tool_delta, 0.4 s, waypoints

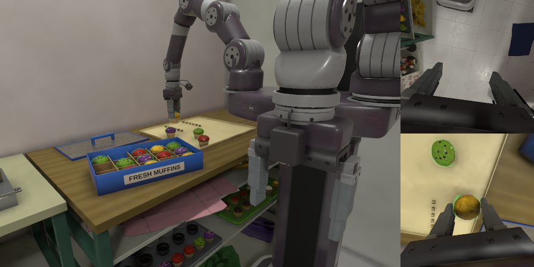R -125 234 1123, 0 100 0, -34 0 -94, 51. L 118 185 277, 0 100 0, 72 0 -70, 94. Base. Camera 358, 0 28 96, 100 2 0

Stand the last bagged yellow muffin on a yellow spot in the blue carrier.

R487669500500500462497 L500500500500500500500
